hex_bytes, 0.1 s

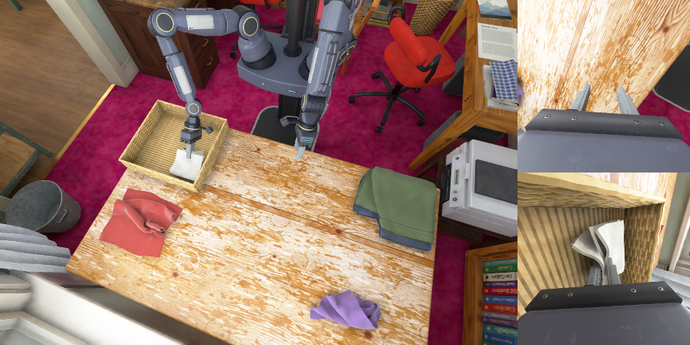R -359 1017 553, -22 73 -65, -23 -69 -69, 10. L 121 893 494, -16 94 -30, -4 29 95, 49. Base. Camera 1837, -4 91 41, 100 4 0

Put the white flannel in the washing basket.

8007F881E800800800F308008008008008008008D4800800800
